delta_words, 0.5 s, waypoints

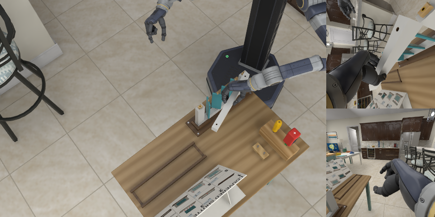R -140 1416 996, 7 63 -77, -78 -45 -44, 30, tips 15 16 124, 15 78 125, 7 43 74, -10 40 66, -21 39 59. L 184 1523 719, -32 82 -46, 82 0 -57, 20, tips 16 -29 124, 21 -64 125, 4 -64 125, -12 -63 122, -28 -62 110. Base. Camera 1779, -7 91 41, 100 8 0

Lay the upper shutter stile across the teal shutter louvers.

R right 0 close 1t500500500i500500500m500500499r500500500l500500499 L left 30 up 3 away 78 tipnear 1 cw 17 close 15t500471488i499517494m501509497r500504499l500500500 B500500500
